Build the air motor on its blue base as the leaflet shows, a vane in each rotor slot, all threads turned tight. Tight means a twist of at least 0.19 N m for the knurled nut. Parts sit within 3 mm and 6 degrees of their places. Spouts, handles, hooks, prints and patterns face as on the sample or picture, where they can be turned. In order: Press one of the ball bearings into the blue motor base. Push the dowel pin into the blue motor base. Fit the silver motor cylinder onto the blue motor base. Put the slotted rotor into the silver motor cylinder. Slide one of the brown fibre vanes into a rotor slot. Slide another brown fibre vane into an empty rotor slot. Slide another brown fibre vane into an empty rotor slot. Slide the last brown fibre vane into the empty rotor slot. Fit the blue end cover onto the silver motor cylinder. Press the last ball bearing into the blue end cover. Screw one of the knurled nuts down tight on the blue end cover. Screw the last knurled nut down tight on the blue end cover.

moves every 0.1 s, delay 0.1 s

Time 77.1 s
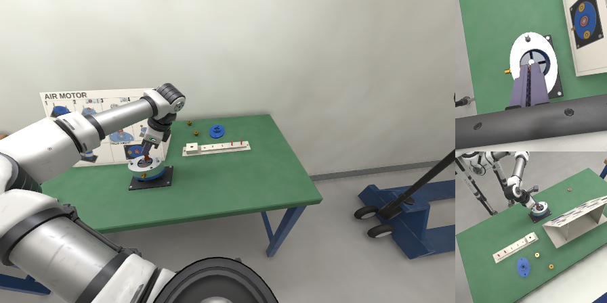C544 R428603353443582493488501599002e420548277

R500502500
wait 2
R500500500
hold
R500501500
R501503500
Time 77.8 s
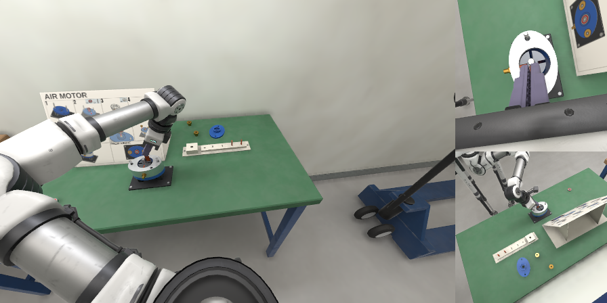C544 R428604353443582493488501599002e420548277

R501505500
R500506500
R500506500
R500506500
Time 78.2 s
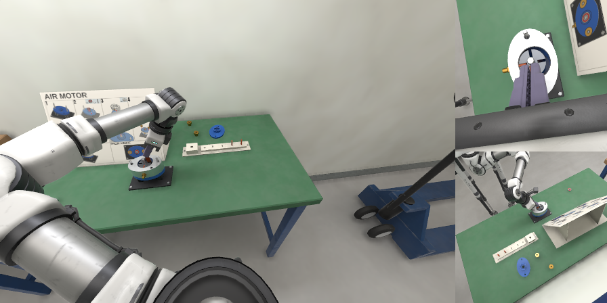C544 R428606353443582493488501599002e419549278

R500506500
R500506500
R500506500
R500506500
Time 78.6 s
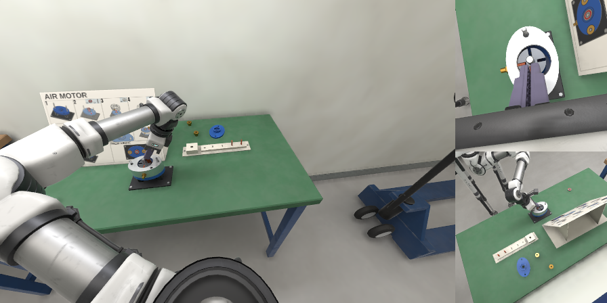C544 R428608353443582493488501599002e419550278

R500506500
R500506500
R500505500
R500505500
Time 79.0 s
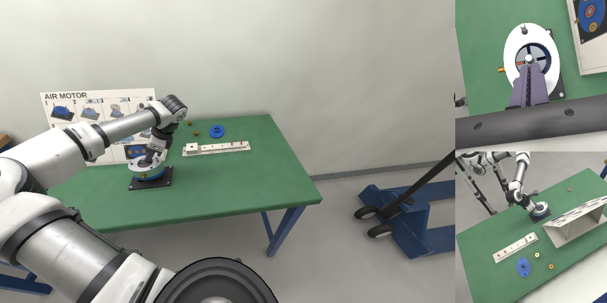C544 R428611353443582493488501599002e419552278

R500506500
R500506500
hold
hold
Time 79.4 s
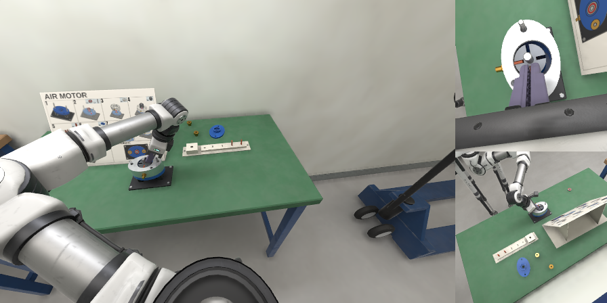C544 R428613353443582493488501599002e419553278

R500500500500499500513
hold
hold
hold
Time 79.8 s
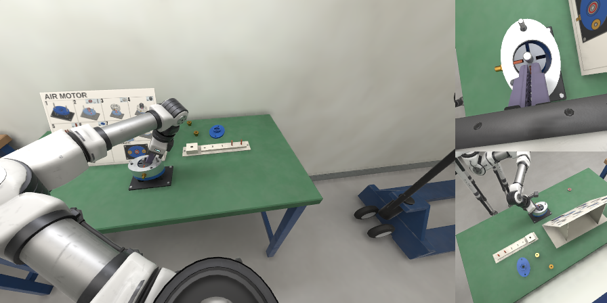C544 R428613353443582492487501599015e419553279

hold
hold
R500490500
R503481502500502500504
